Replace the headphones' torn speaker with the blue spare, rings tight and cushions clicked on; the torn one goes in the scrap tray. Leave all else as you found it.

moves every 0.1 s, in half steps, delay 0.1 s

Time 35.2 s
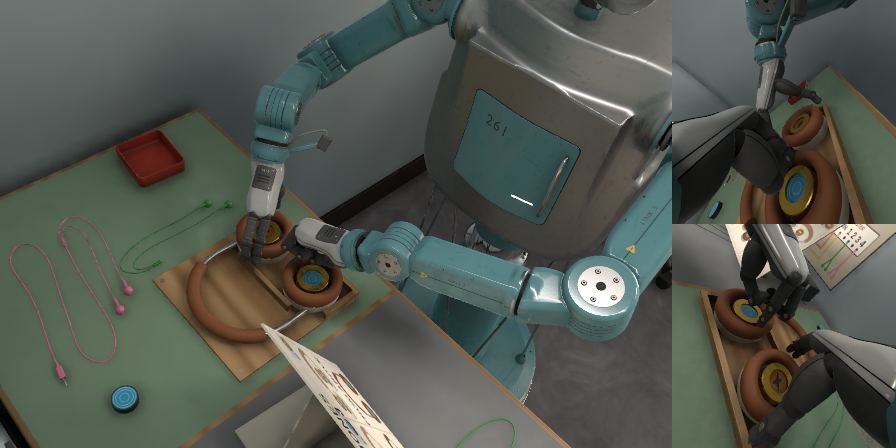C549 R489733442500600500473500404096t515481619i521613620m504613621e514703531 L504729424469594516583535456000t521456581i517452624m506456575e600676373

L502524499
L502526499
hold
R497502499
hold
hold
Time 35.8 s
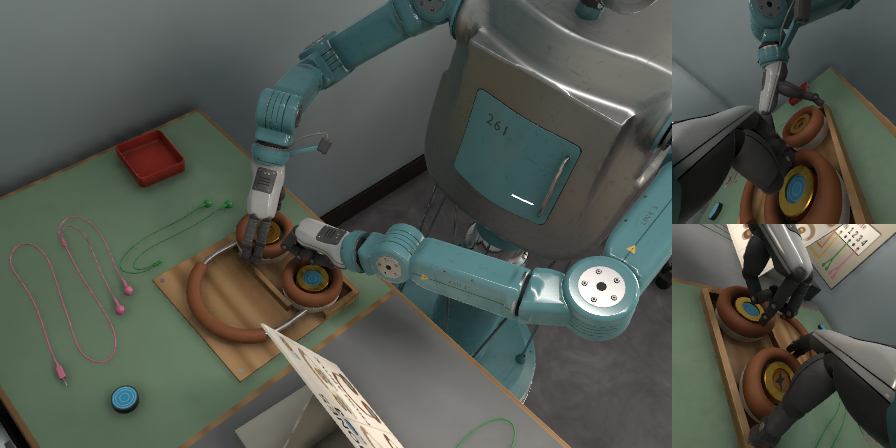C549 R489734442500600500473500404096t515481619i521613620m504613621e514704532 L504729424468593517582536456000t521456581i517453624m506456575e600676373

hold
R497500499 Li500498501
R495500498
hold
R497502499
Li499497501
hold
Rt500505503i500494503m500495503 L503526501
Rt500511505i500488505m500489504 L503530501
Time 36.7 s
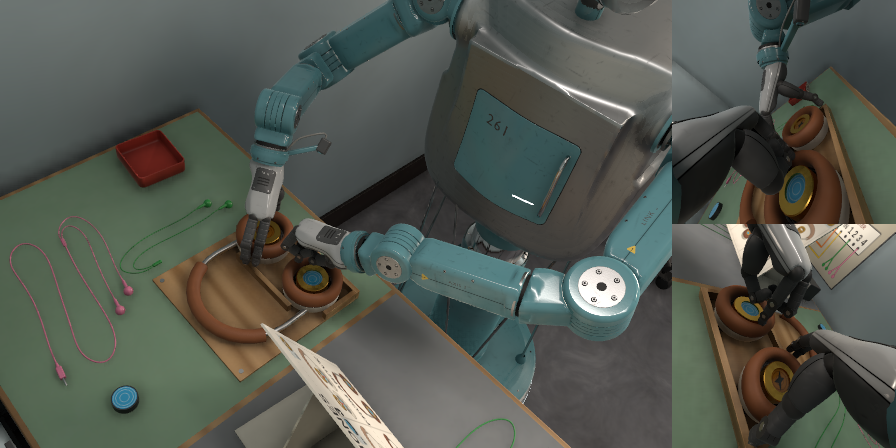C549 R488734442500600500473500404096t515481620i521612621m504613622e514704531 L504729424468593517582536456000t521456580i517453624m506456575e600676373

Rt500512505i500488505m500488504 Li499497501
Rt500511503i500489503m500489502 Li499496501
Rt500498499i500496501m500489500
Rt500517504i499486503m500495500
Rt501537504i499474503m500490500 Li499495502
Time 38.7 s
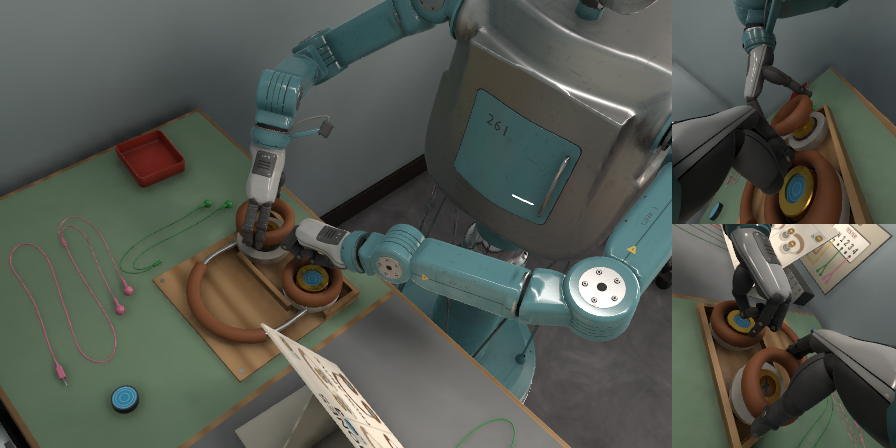C549 R488725442500600500473500404096t515488623i522601625m504600626e511701530 L504729424468593517582536456000t521456580i517452624m506456575e601676373

Li499496501
Li499497501
Li499495502
Li499497501
Li500498501
hold
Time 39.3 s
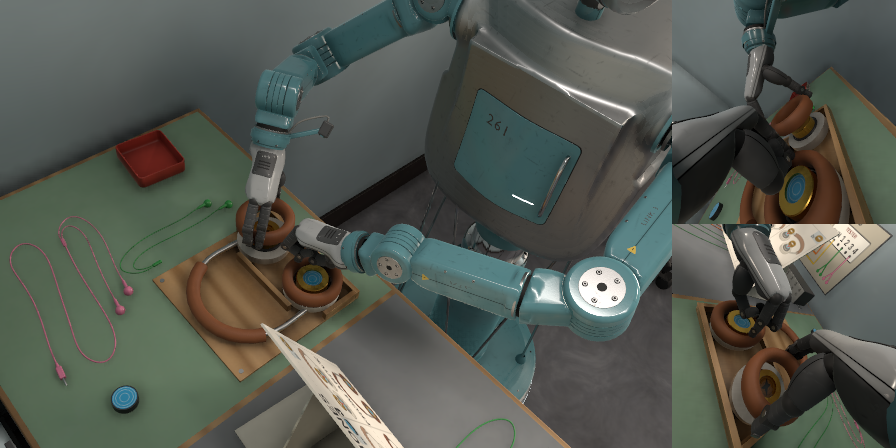C549 R488725442500600500473500404096t515488623i522601625m504600626e511701530 L504729424468593517582536456000t521456580i517452624m506456575e601676373

Li500500499
hold
Li500501499
R497502499 Li500501500
Li500502500
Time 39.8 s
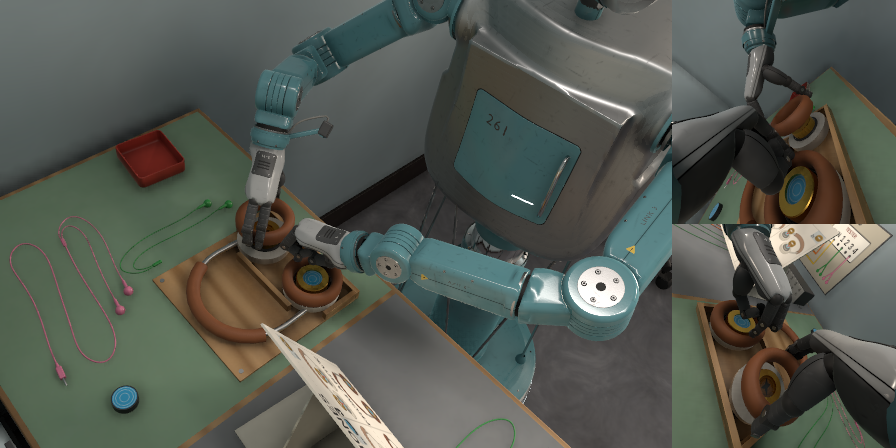C549 R488725442500600500473500404096t515488623i522601625m504600626e511701530 L504729424468593517582536456000t521456580i517453624m506456575e600676373

Li500504499
R495502498500502500500t503553501i497465501 L504530500i501505498
R479502504500510500500 L504516500i501506498
R462502508500520500500 L506498499
R437500514500536500500 L509466495e504474485
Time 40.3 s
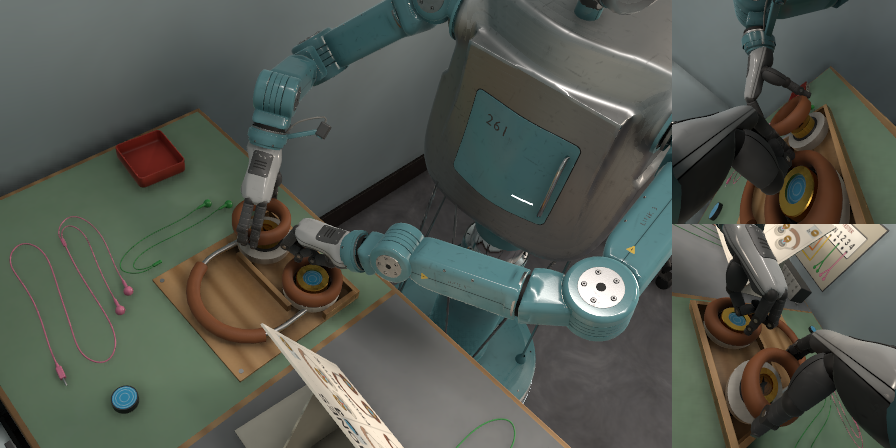C549 R484725443500600500466500406096t515488623i521601625m504600626e511701530 L504728424470594516583534456000t521456580i518454624m506456575e601676372

R420498518500548500500 L515432490499498498500i501507497
R408498522500556500500 L536420477497496495500i500499501
R400500524501558502500 L559426466496494493500i499496502
R397500523501560502500 L574436456495492491500
R397498523501562502500 L581444452495490491500i499496501
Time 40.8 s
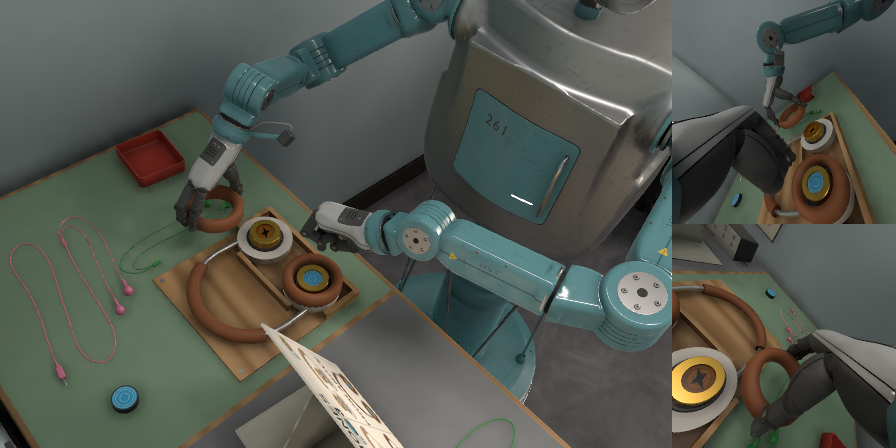C549 R463725448500600500429500429096t516488623i521601625m504600626e510701527 L513712418472595513585531458000t521456580i518455623m506456575e606668365

R395498524501562502500 L583448451497490490500
R395500524501562502500 L583448451496490488500e572452461
R397504523501560502500 L583448451496490488500e572446466
R404512522501556502500 L583448451496490488500
R430540517501542502500 L582450450496490488500
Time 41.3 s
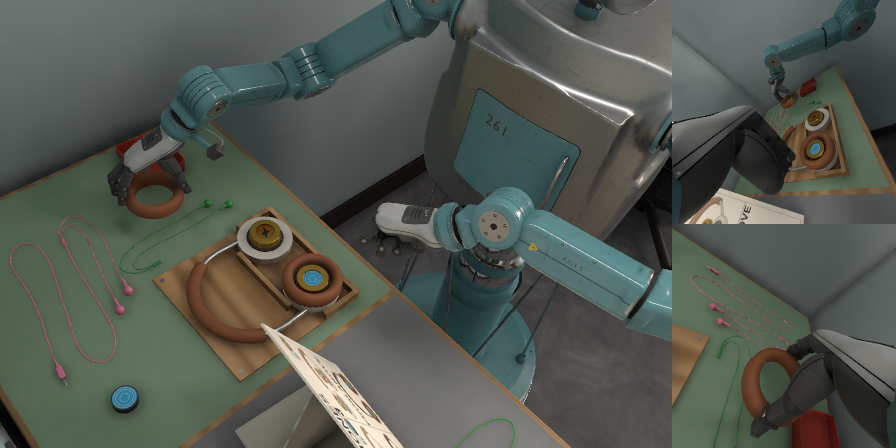C549 R433726455501600500402501482096t516488623i521601625m504600626e503698512 L538696404480598507592521466000t521456580i518455624m506456575e630655352

R460566509501526502500 L582448450496490488500
R482572505 L583448451499490489500
R496558500 L583448451499490489500
R500538500 L583448451498490487500
R502524499t501553501i499465501 L583448451498490487500e588462509
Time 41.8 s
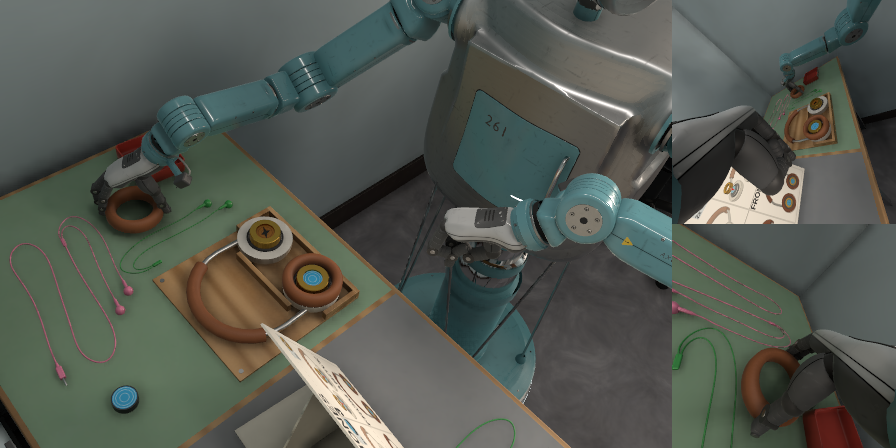C549 R428739456501600500400501494096t516488623i521601625m504600626e504700508 L557684392488599503596513474000t521456580i518455623m506456575e648647350

L582448450496490488500e586466515
L582448450498490487500
R500506500 L575452453499492489500
L566456458500492491500
L551466468498494492500
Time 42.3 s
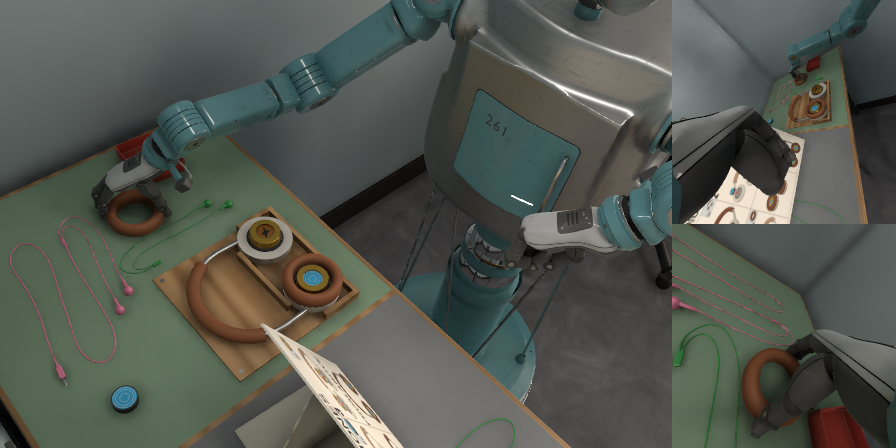C549 R428741456501600500400501494096t515488623i521600625m504600625e505700508 L579671379496600500598504482000t521456580i518455623m506456575e669640354

L536476477499496494500
L519488488
hold
hold
hold
hold
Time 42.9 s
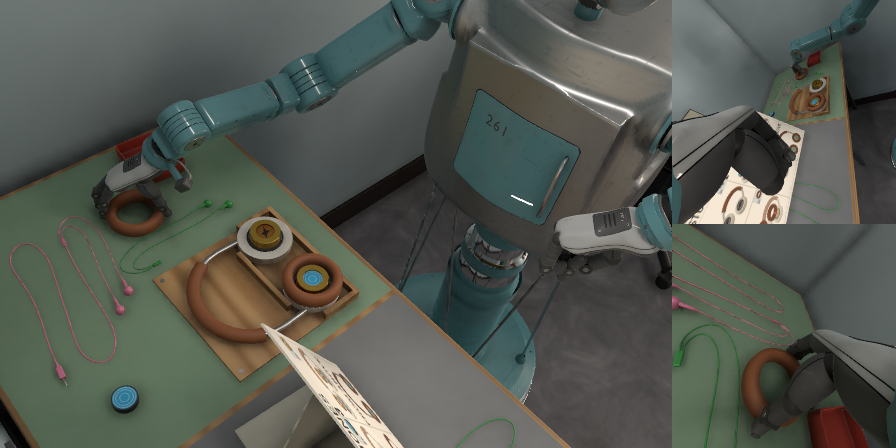C549 R428741456501600500400501494096t515488623i521600625m504600625e505700507 L585667375500600500599500485000t521456580i518455623m506456575e676639356

hold
L497500499
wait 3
Rt500527504i499483502m501491500
Rt500499500i500499500m500499500
Ri500501500m500501500
Rt500499499i500501500m500502500
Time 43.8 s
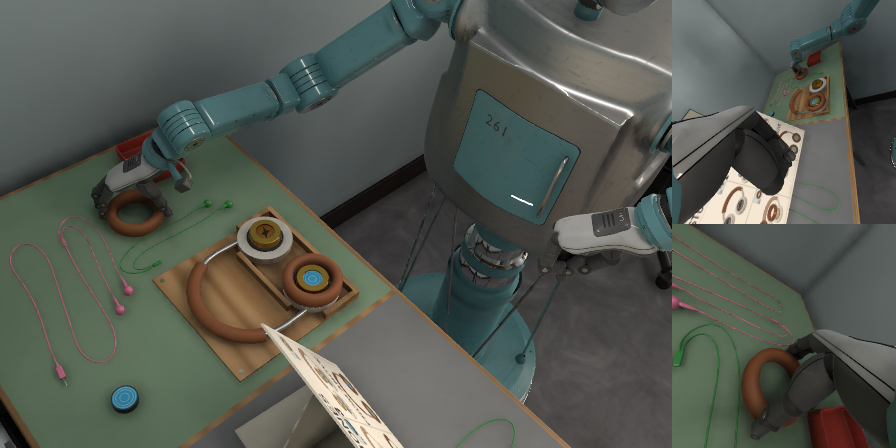C549 R428741456501600500400501494096t515485622i521601625m504601625e505700507 L585666375500600500599500485000t521456580i518455623m506456575e676639356

Rt500500499i500502500m500503500
Rt500499499i500502500m500503500
Rt500493496i500510496m500510497
Ri500509495m500511495
Rt500496498i500505497m500508497
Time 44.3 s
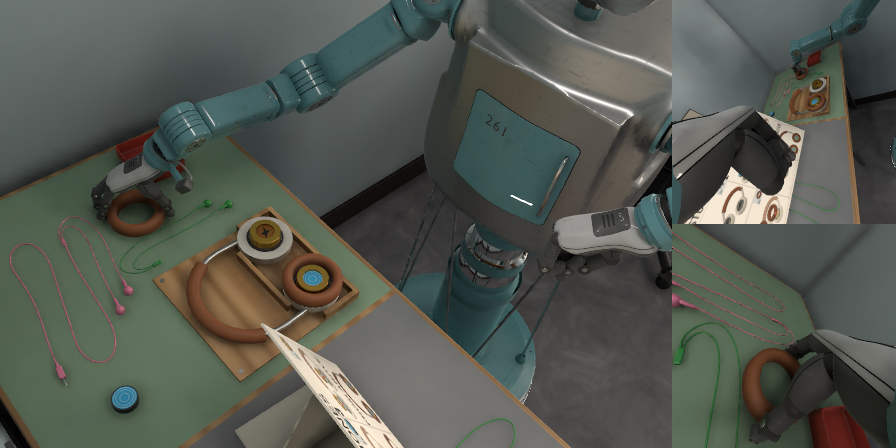C549 R428741456500600500400500493096t515480619i521609623m504610623e505700508 L585666375500600500599500485000t521456580i518455623m506456575e676639356

R500500500t500501501i500503498m500503499
R500490500t500503502i500503498
R500474500m500499500
R500450500
R504428498500502500500
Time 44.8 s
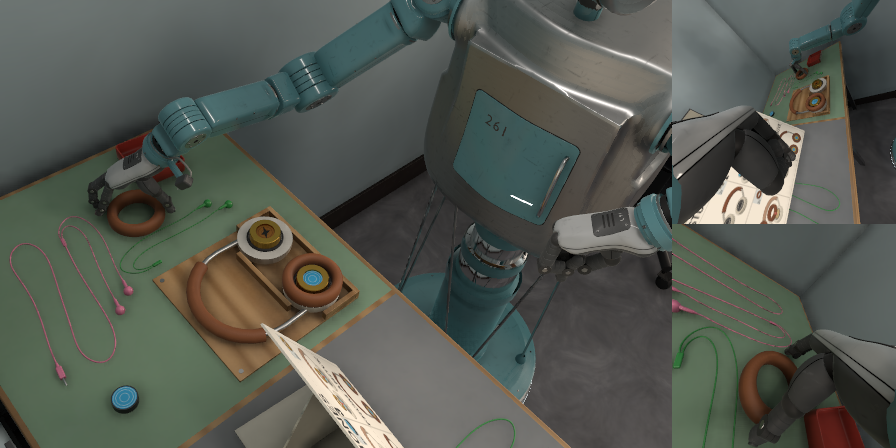C549 R428738456500600500400500493096t515481620i521608623m504613622e505700508 L585666375500600500599500485000t521456580i518455623m506456575e676639356

R526424494500506500500
R561440487500514500500
R590464479500522500500
R606486475500526500500
R612500473501526497500
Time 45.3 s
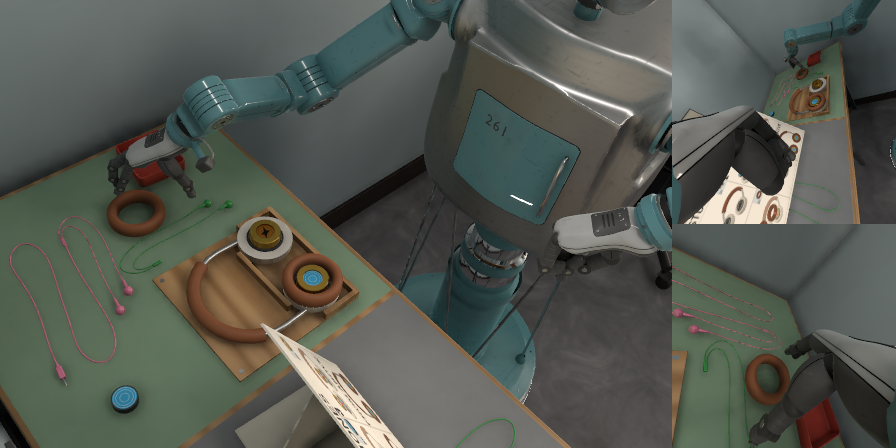C549 R442723453499600500400499505096t515482620i521608623m504612622e506701507 L585666375500600500599500485000t521456580i518455623m506456575e676639356

R614506474501526497500
R602504475502524499500
R584504480500520500500
R569502481499516498500e575538440
R563504484501514497500e608544416
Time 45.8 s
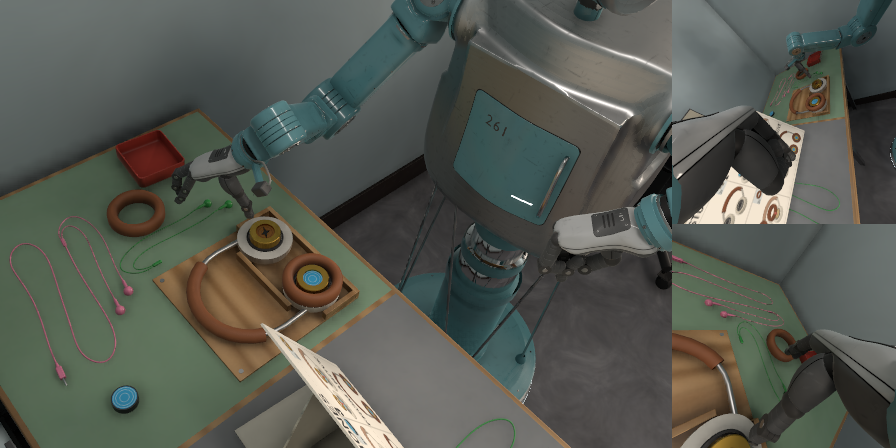C549 R467723447499600499403499526096t515482620i521608623m504612622e516709501 L585666375500600500599500485000t521456580i518455623m506456575e676639356

R575504484502516499500e620534414
R583504483502520499500e617520425
R573504485502518499500e595508443
R554502486502512499500e565500465
R528500493e532498484
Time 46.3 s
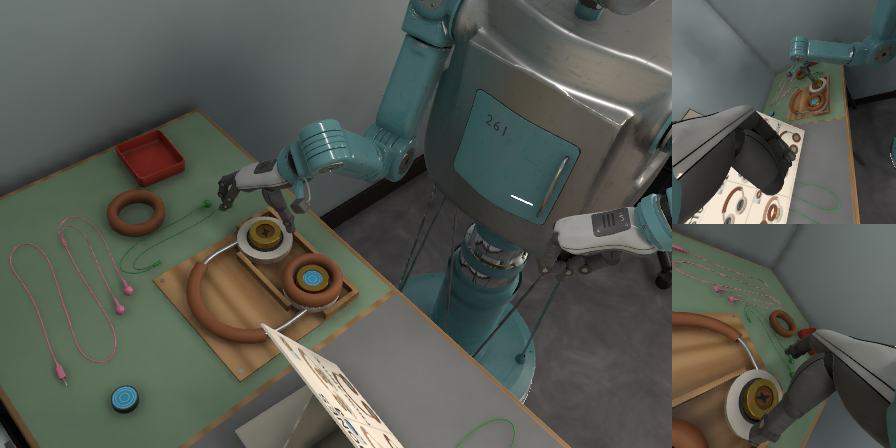C549 R487724442500600499409500541096t515482620i521608623m504612622e546716480 L585666375500600500599500485000t521456580i518455623m506456575e676639356

R510500497
hold
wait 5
R503500501
hold
hold
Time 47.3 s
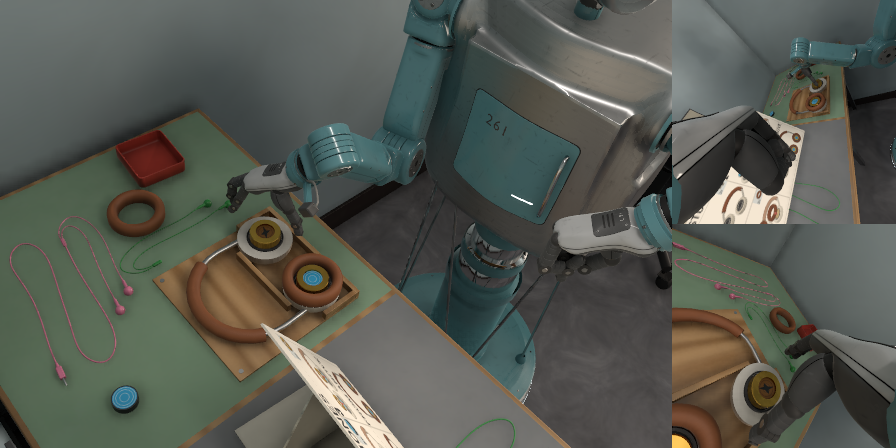C549 R488724442500600500409500541096t515482620i521608623m504612622e548716479 L585667375500600500599500485000t521456580i518455623m506456575e676639356

hold
R500512500t500506503i500493502m500495503e497504508
R502526499t500512504i500488502m500490503e493508521
R503536501t500513504i500487501m500488503e490510530
R501538502t500512502i500491499m500489501e490510530
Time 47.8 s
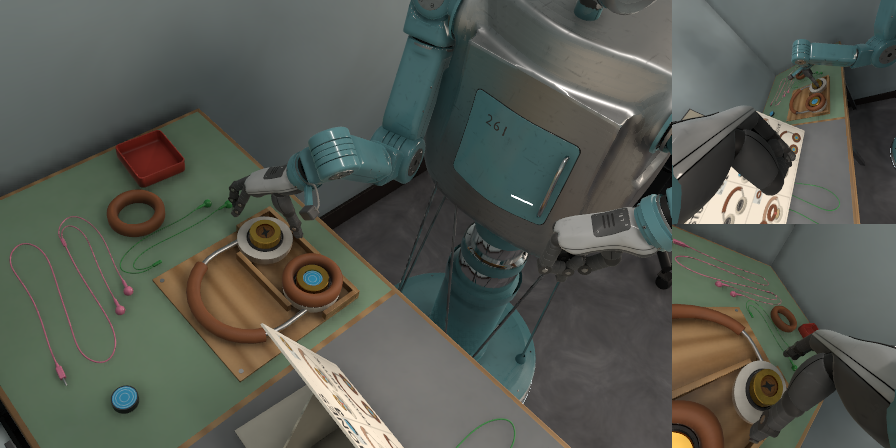C549 R489727442500600500409500541096t515489623i521598626m504606624e547718483 L585667375500600500599500485000t521456580i518455623m506456575e676639356

R501532502500502500500t500506501i500492500m500490501e492508524
R500520500i500495500m500487500e491504518
R502510499t500504500m500495500
Rm500495500
R500500500t500504500m500497500
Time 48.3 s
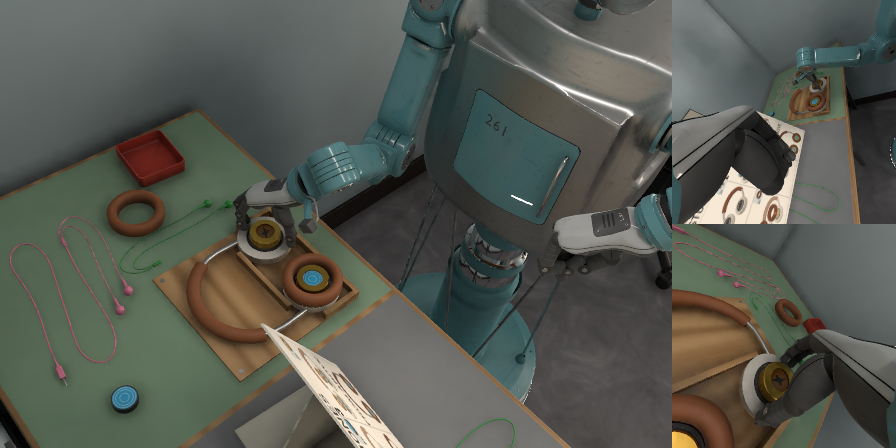C549 R489733442500600500409500542077t515498625i521588626m504591625e545719487 L585666375500600500599500485000t521456580i518455623m506456575e676639356

Rt500504500
Rt500504500
Rt500504500
Ri500497500m500498500
Rt500501500i500498500
Rt500504500i500495500m500495500
Ri500495500m500495500
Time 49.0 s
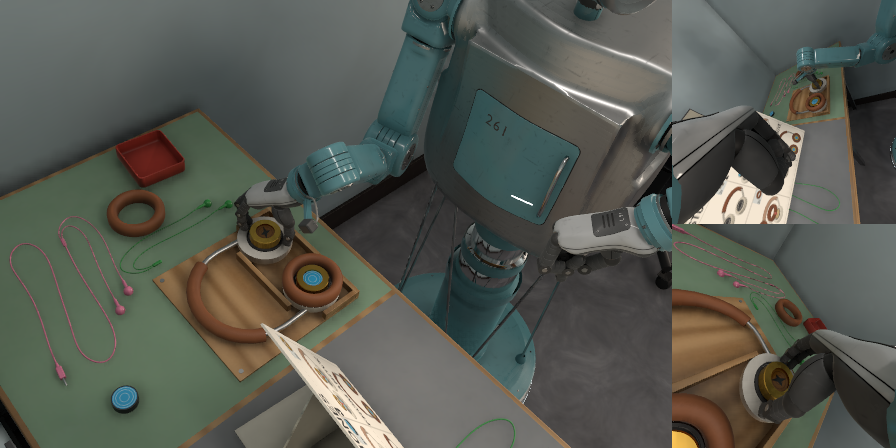C549 R489733442500600500409500542066t515505625i521586625m504587625e545719487 L585667375500600500599500485000t521456580i518455623m506456575e676639356

Rt500504500i500495500m500495500
Rt500504500i500495500m500495500
Rt500504500i501500500m500495500
Rt500504500i500501500m500495500
Rt500504500m500499500
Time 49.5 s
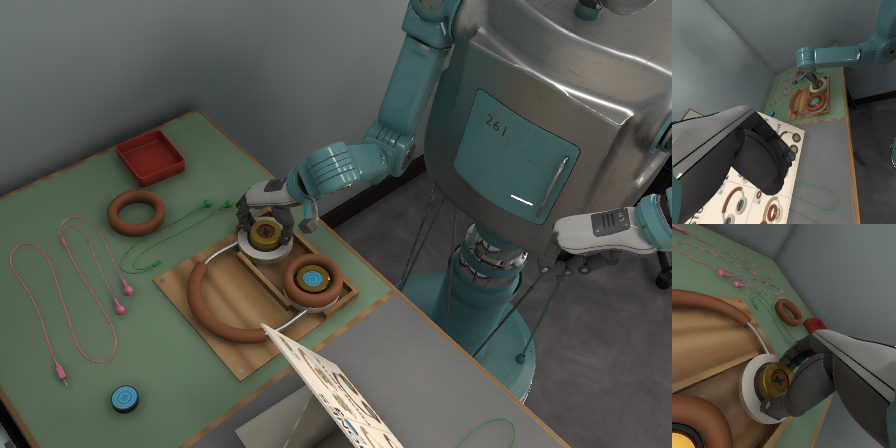C549 R489733442500600500409500542054t515511625i521582625m504579625e545719487 L585666375500600500599500485000t521456580i518455623m506456575e676639356

Rt500504500
Rt500507499i500495499m500497499
Rt501520497i500486498m500491498
Rt502532492i500478496m500487496
Rt503534491i499478496m501486496
R500500500500498500500t503535490i499477495m501485496
R500498500500486500500m501485497
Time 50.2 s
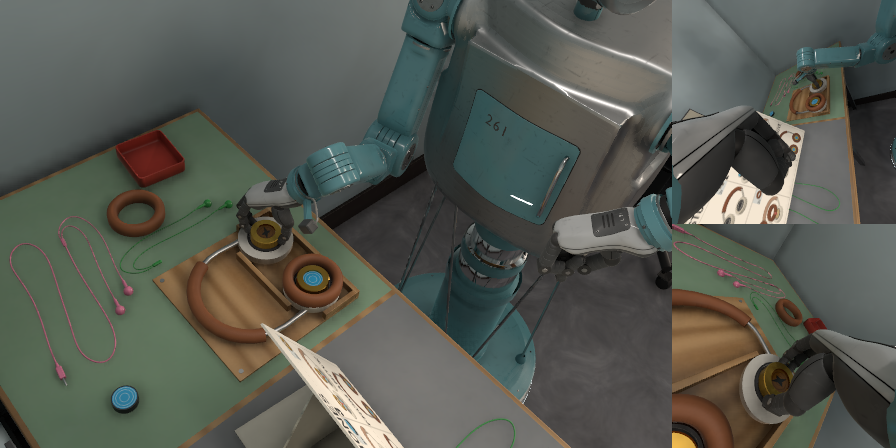C549 R489733442500600500409500541048t516515624i522578625m504578625e545719487 L585667375500600500599500485000t521456580i518455623m506456575e676639356

R500498500500472500500
R500500500500464500500t501535490
R500500500500458500500
R502498499499446498500
R499498498499434498500t495535490e471504566
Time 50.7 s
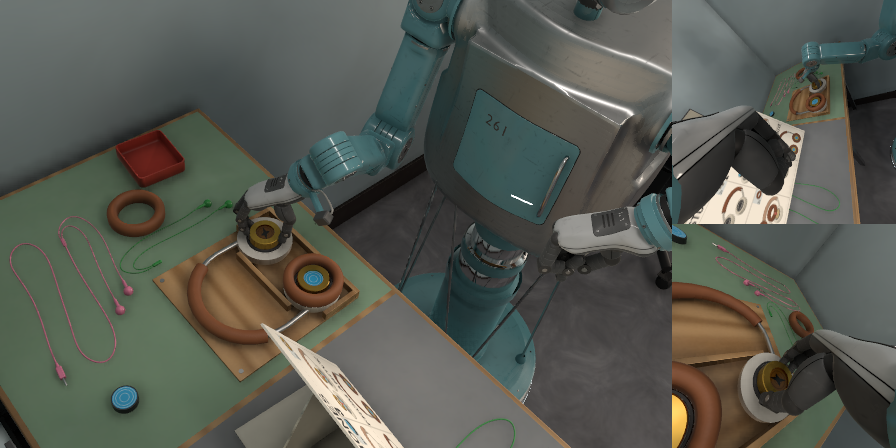C549 R489733442500600500401500514047t521516624i521579625m503576625e545720493 L585666375500600500599500485000t521456580i518455623m506456575e676639356

R499498498500416500500e445494595
R502500499500402500500
R500500500499396498500e439474600
R500500500499394498500
R501500502499394498500
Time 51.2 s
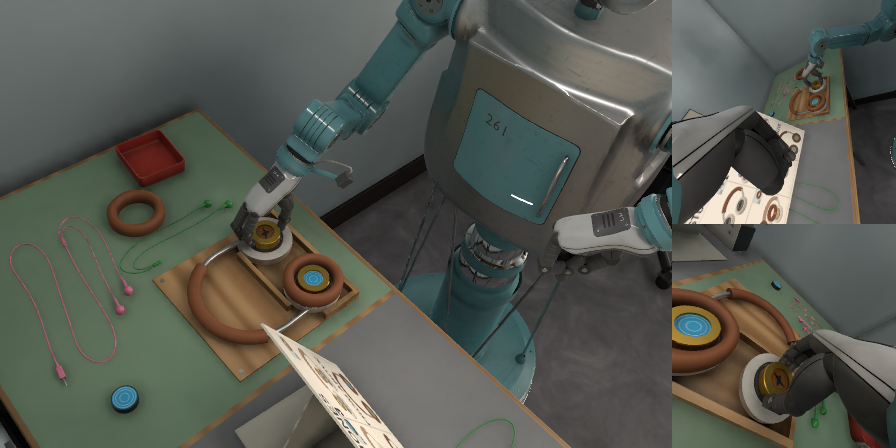C549 R489733442499600500423500437048t515515624i522578625m504578626e533718516 L585666375500600500599500485000t521456580i518455623m506456575e676639356

R500500500501394497500
R498500501501394497500e429450529
R498500501501394497500
R498500501501394497500
R500500500501394497500e443464457
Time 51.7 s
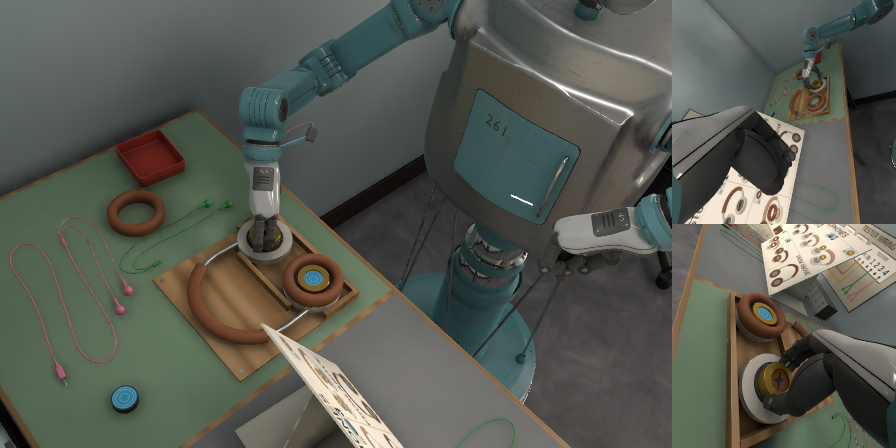C549 R489733442499600500509500400048t514515624i522578625m504578626e515705528 L585667375500600500599500485000t521456580i518455623m506456575e676639356

R500500500501394497500
R500500500502394499500
R500500500500394500500
R501498497500392500500e460454417
R503498496501392502500e454434422
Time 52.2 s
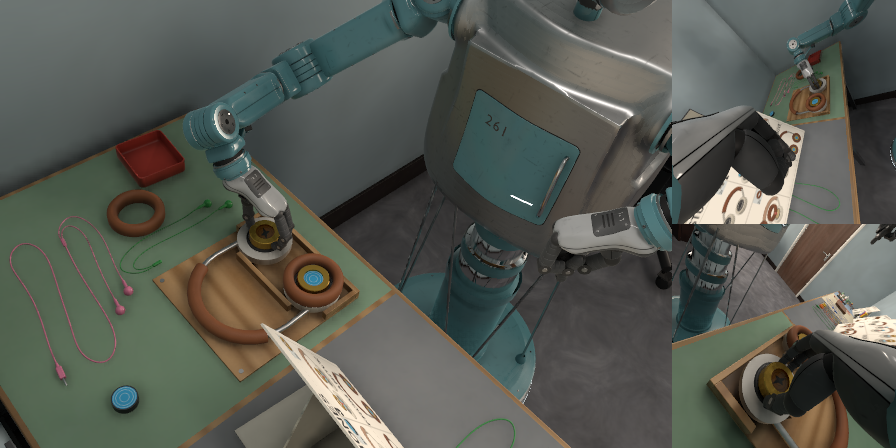C549 R489733442501600499591499459048t514515624i522578625m504578625e499694509 L585666375500600500599500485000t521456580i518455623m506456575e676639356

R503498496501394502500e456424426
R502500499501394502500e466426428
R502498499501394502500e475430428
R501498497501394502500e484432432
R501498497501400502500e491436442
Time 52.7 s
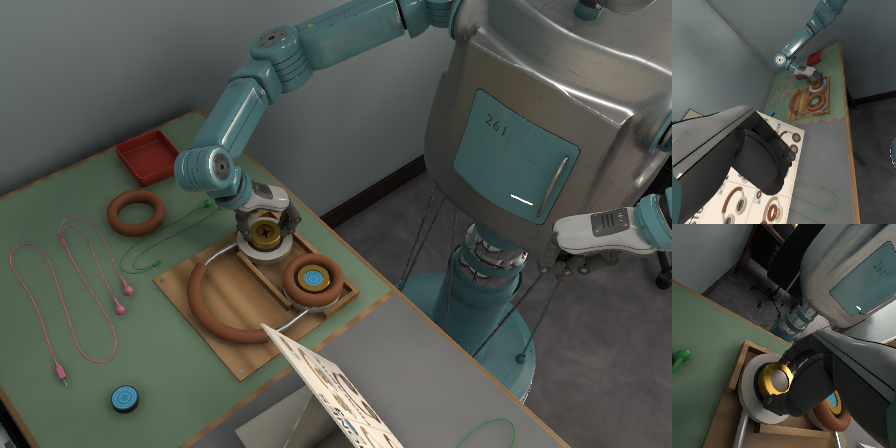C549 R489733442501600499590500543048t514515624i522578625m504577625e492678494 L585667375500600500599500485000t521456580i518455623m506456575e676639356

R502498499501436502500
R502498499501474502500
hold
R501500497
Rt502527494i499483497m501489497 L500500500
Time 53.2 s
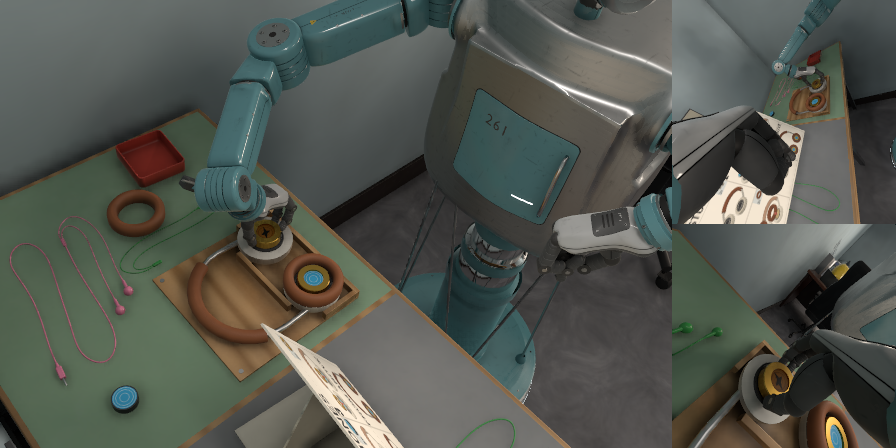C549 R489733442501600500567499574048t514515624i522578625m504577625e491670486 L585667375500600500599500485000t521456580i518455623m506456575e676639356

Rt500509499i499494499m500496499
Rt500499500i500501500m500501500
Rt500499500
Rt500499500i500502500m500502500
Rt499499500i500502500m500502500
Rt500494499i500505500m500506500
Rt500490499i499511500m500509500
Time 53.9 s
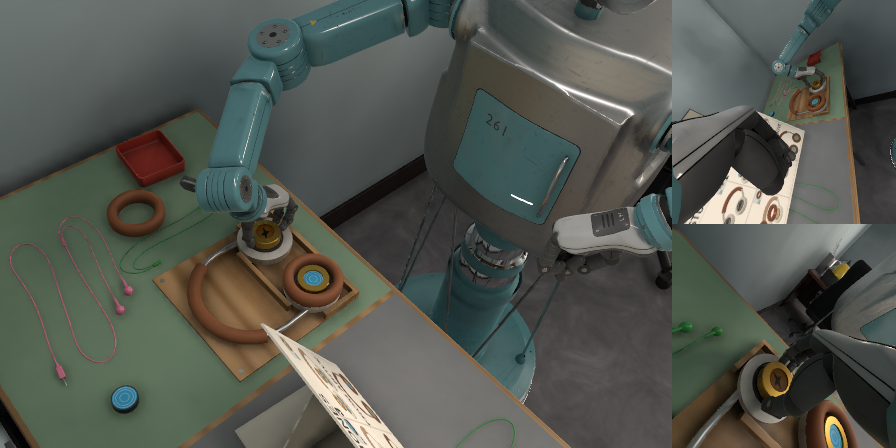C549 R489733442500600500567500574054t515512624i522581625m504580626e491670486 L585667375500600500599500485000t521456580i518455623m506456575e676639356

Rt500493500i499508500m500507500
Rt500497500i499503500
R500500500500504500500t500501500e496492502
R500500500500524500500e493486508
R500500500500548500500
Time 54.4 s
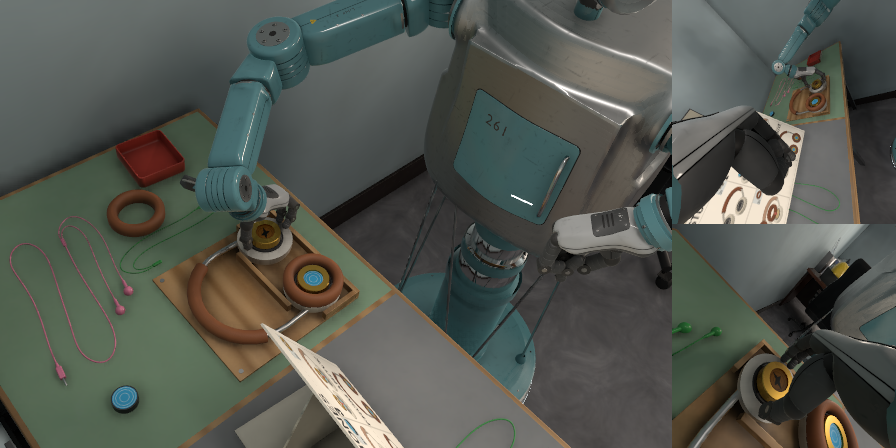C549 R489733442500600500570500572068t515505624i521589625m504588626e491670486 L585667375500600500599500485000t521456580i518455623m506456575e676639356

R499500503500574500500e489498541
R501502502500592500500
R500500500500602500500
R500500500500604500500
R498500501498604501500
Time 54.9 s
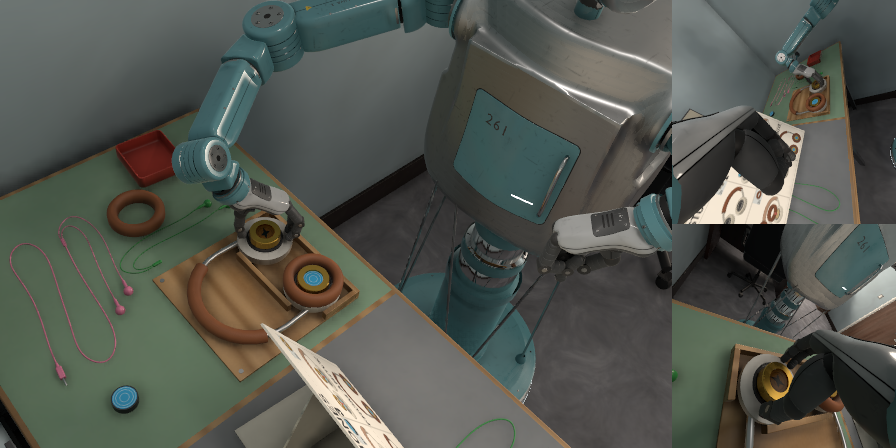C549 R489733442500600501600500504068t515505624i521588625m504588626e488670498 L585667375500600500599500485000t521456580i518455623m506456575e676639356

R498500501497604499500
R501500502497604499500
R501500502498602501500e507480593
R500500500500598500500
R500500500500594500500
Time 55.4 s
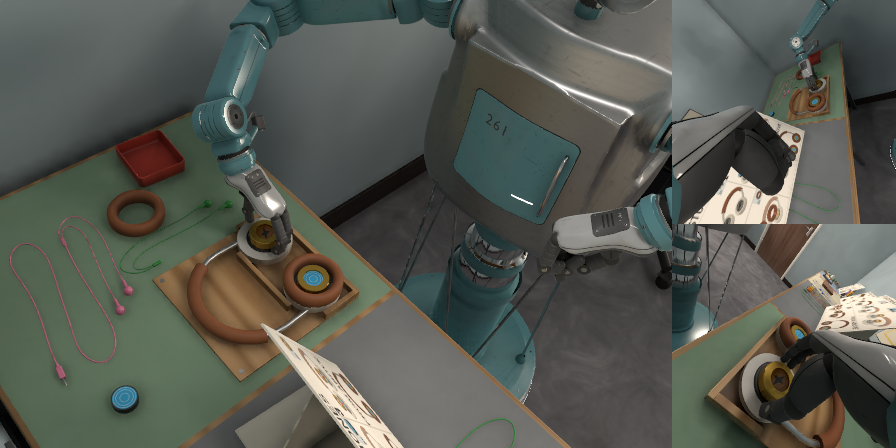C549 R488733442499600501555501416068t515505624i521588625m504588626e489667527 L585667375500600500599500485000t521456580i518455623m506456575e676639356

R503500501498586501500
R502498499497576499500
R502500499499572498500e505490522
R502502499500574500500
R500500500498576501500
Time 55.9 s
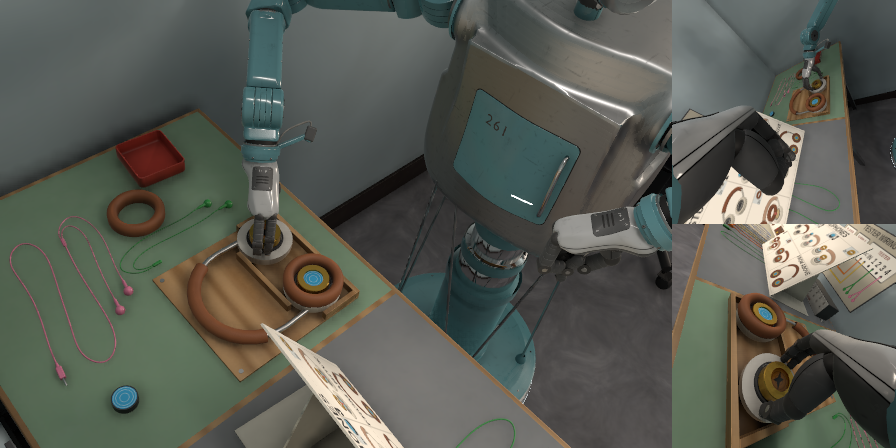C549 R489733442500600501493501400068t515505624i521588625m504588626e490664535 L585667375500600500599500485000t521456580i518455623m506456575e676639356

R499498498498580501500
R499498498498590501500
R497500499498600501500
R497500499498606501500e499550436
R499500498500606500500
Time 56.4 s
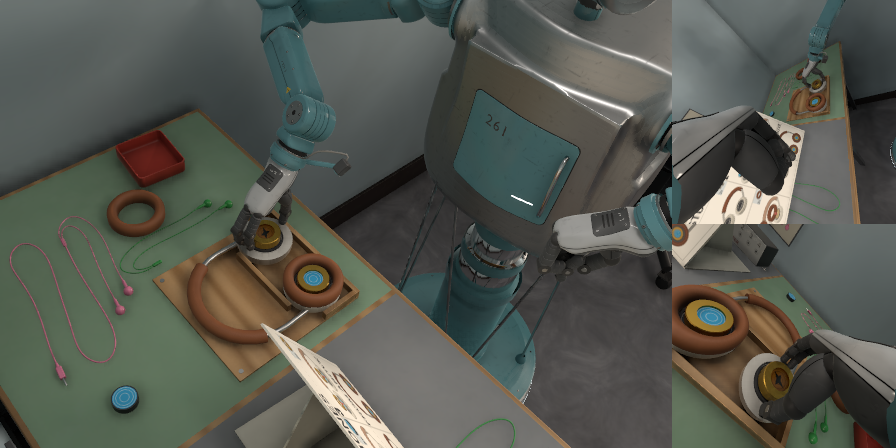C549 R489733442500600500417500444068t515505624i521588625m504588626e491674527 L585666375500600500599500485000t521456580i518455623m506456575e676639356

R499500498501606502500
R500500500503602501500
R500500500502592499500e517540418
R502502499502580499500e495488420
R502502499502564499500e478448430
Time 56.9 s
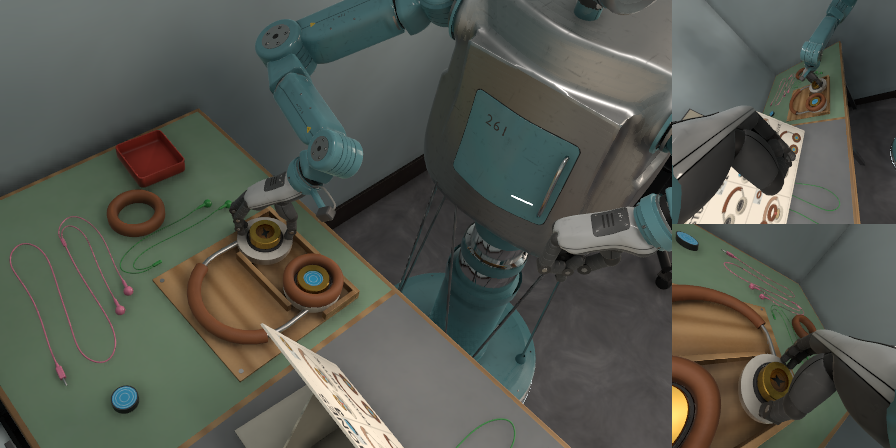C549 R489733442501600499404501527068t515505624i521588625m504588626e493684505 L585666375500600500599500485000t521456580i518455623m506456575e676639356

R498498501501536502500
hold
hold
hold
Rt500506501i500495501m500495500
Rt500512501i500489501m500490500
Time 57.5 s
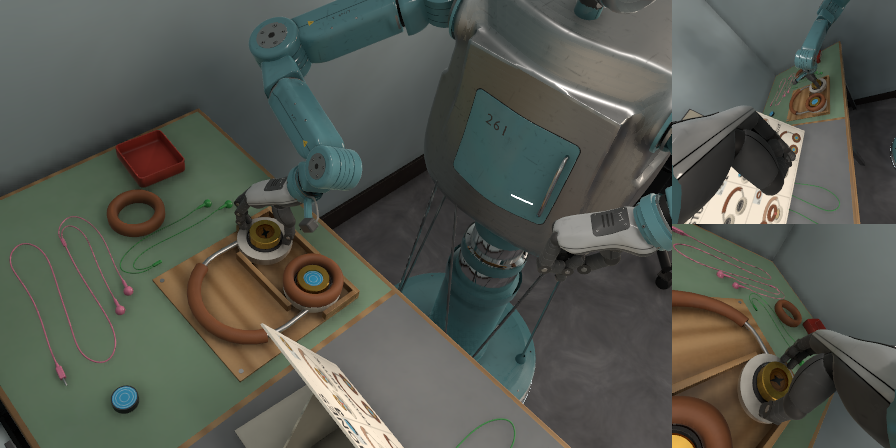C549 R489733442500600500409500541068t515505624i521588625m504588626e491679501 L585667375500600500599500485000t521456580i518455623m506456575e676639356

Rt501510500i500494500m500498499
Rt500499500i500501500m500499500
Rt500497500i500501500m500496500
Rt501513499i500489499m500493500
Rt503533493i499476496m501488498
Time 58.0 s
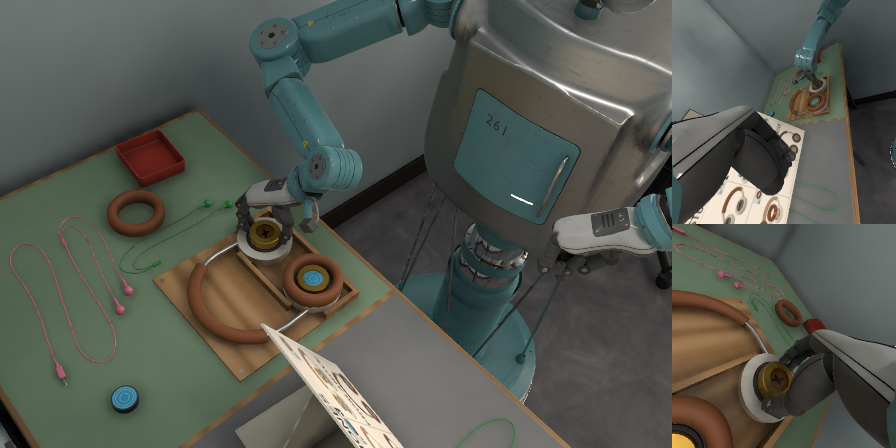C549 R489733442500600500409500541056t515511625i521583626m504580625e491679501 L585667375500600500599500485000t521456580i518455623m506456575e676639356

Rt504547483i499468491m501485495
R500500500500492500500t504543485i499471492e492486502
R500498500500470500500t503540487m500484496e482466514
R500498500500444500500t502534490i499475494m500487497
R500498500501420497500t501528493i499480496m501490498
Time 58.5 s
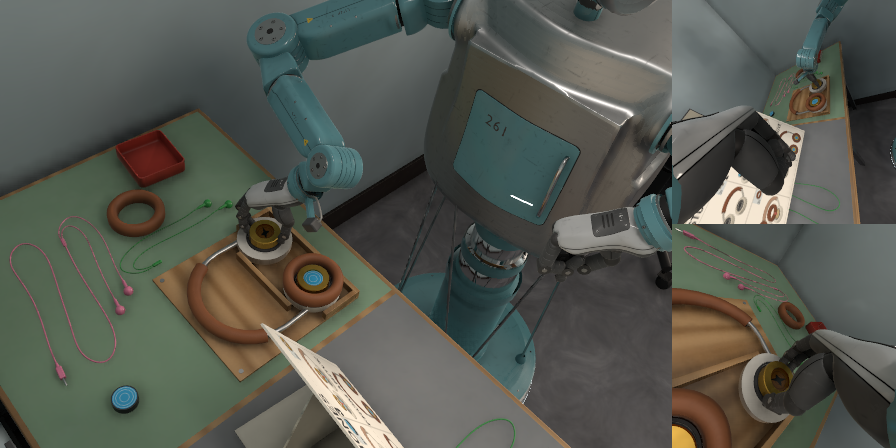C549 R489733442499600500404499528048t516516624i521579625m503578625e489674504 L585667375500600500599500485000t521456580i518455623m506456575e676640356

R500498500501404497500t500520496i500485498m501493499
R500498500500396500500t499515498i500489499m501495499
R500498500500394500500t499510498i500492499m501496499
R500500500499396498500t499508499i499493499m501497499
R501500502499398498500t500509499e508456570
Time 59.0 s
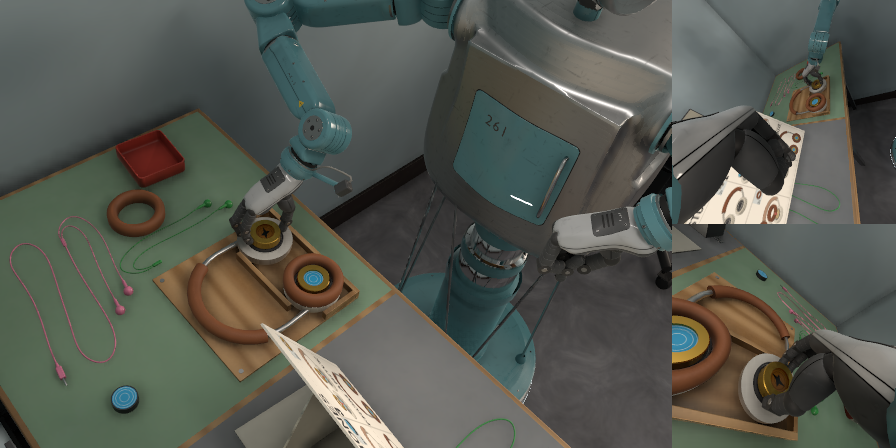C549 R489733442500600501418500442050t515514624i522579625m504578625e488665526 L585666375500600500599500485000t521456580i518455623m506456575e676640356

R501500502499404498500t500515498i499490499m500494499
R501500502499412498500t501524496i499485498m500492499
R500500500499422498500t502530494i499480497m500490498
R497498499500432500500
R497498499500436500500t502528494i500482497
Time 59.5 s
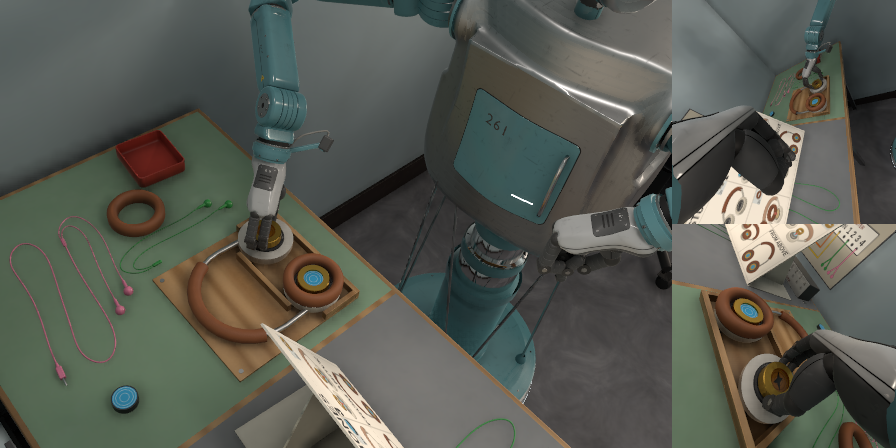C549 R489733442500600500479500402049t515515624i521579625m504578625e489658533 L585667375500600500599500485000t521456580i518455623m506456575e676639356

R499500498500436500500t501525495i500483497m501491498
R500500500500436500500t501522496i500485497m501492498
R502498499500436500500t501520497i499486498m501493499e491500469
R502500499502430499500t500518497i499488498m500494499
R502500499500414500500t500517497i499489498
